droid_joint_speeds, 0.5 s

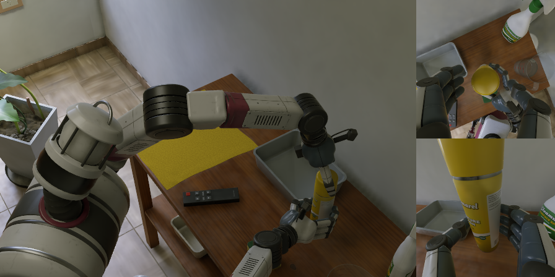R joints 105 -9 70 65 -6 17 17, 696 313 159, 53 81 -26, 84 -54 0, 50, tips 0 -36 145, 23 30 147, 0 32 147, -23 31 147. L joints 162 -15 -29 85 34 -53 76, 693 318 302, 30 9 -95, 27 -96 -1, 81, tips 0 50 145, 23 -48 147, 0 -48 147, -23 -48 147. Torso joints 119. Camera 614 -594 1369, -16 67 -73, 98 21 -3

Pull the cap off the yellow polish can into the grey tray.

[0.00, 0.00, 0.00, 0.00, 0.00, 0.00, 0.00, 0.72, 0.000, 0.000, 0.000, 0.000, 0.000, 0.000, 0.000, 0.000, 0.000, 0.000, 0.000, 0.000, -0.04, 0.00, 0.03, 0.07, 0.03, 0.12, -0.03, 0.35, 0.000, 0.000, 0.000, 0.000, 0.000, 0.000, 0.000, 0.000, 0.000, 0.000, 0.000, 0.000, 0.000]
